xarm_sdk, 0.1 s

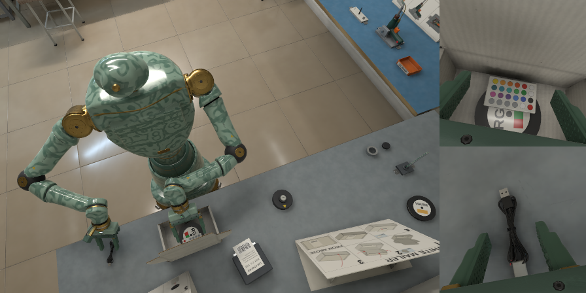R 477 -338 31, 55 -19 -81, -32 -95 1, 55. L 561 12 98, 72 -1 -69, -2 -100 -1, 98. Base. Camera 785 121 1206, -45 11 -89, 33 94 -6
right.set_servo_cartesian([476.6, -338.2, 31.3, 179.6, -35.8, -18.7])
right.set_gripper_position(424)
left.set_servo_cartesian([560.6, 12.1, 98.1, -179.3, -46.0, -1.6])
left.set_gripper_position(755)
base.move(0.0, 0.0, 0.0)

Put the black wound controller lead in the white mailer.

right.set_servo_cartesian([483.9, -340.0, 20.8, 179.6, -35.9, -18.5])
left.set_servo_cartesian([540.8, 49.6, 126.6, -179.3, -45.9, -7.1])
left.set_gripper_position(715)
